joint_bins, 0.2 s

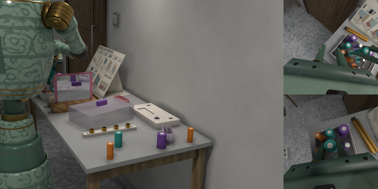R joints 54 -2 -69 68 50 -65 -142, 539 128 145, 43 42 -80, 70 -71 0, 33. L joints 96 59 -121 106 52 -38 -107, 544 293 203, 60 -17 -78, -25 -97 1, 34. Torso joints 383. Base. Camera -1317 -1070 634, 91 29 -28, 31 -95 3

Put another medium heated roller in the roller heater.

126 128 127 125 126 132 126 59 128 128 128 128 128 128 128 78 128 128 128 128
